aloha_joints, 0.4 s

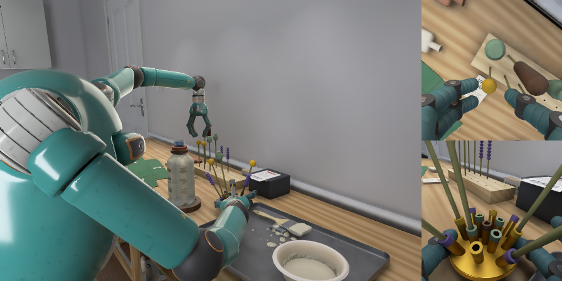R joints 58 16 -63 75 112 -11 13, 478 216 33, 26 94 -22, 96 -23 14, 85, tips 0 -50 148, 12 76 146, -12 29 147. L joints 95 98 -93 67 -70 82 -51, 432 628 194, 0 0 -100, 79 -61 0, 30, tips 0 24 145, 12 -23 146, -12 -23 146. Torso joints 457. Base. Camera 211 -711 447, 20 96 -21, 98 -21 -3
[1.651, 1.719, -1.623, 1.171, -1.215, 1.426, -0.890, 0.24, 0.000, 0.024, 0.145, 0.012, -0.023, 0.146, -0.012, -0.023, 0.146, 1.005, 0.286, -1.100, 1.301, 1.953, -0.190, 0.230, 0.67, 0.000, -0.050, 0.148, 0.012, 0.076, 0.146, -0.012, 0.029, 0.147, 0.457, 0.000, 0.000, 0.000]

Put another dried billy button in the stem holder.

[1.597, 1.712, -1.633, 1.189, -1.193, 1.367, -0.890, 0.24, 0.000, 0.024, 0.145, 0.012, -0.024, 0.146, -0.012, -0.023, 0.146, 1.009, 0.285, -1.105, 1.296, 1.951, -0.189, 0.234, 0.55, 0.000, -0.046, 0.149, 0.012, 0.076, 0.146, -0.012, 0.016, 0.143, 0.457, 0.000, 0.000, 0.000]
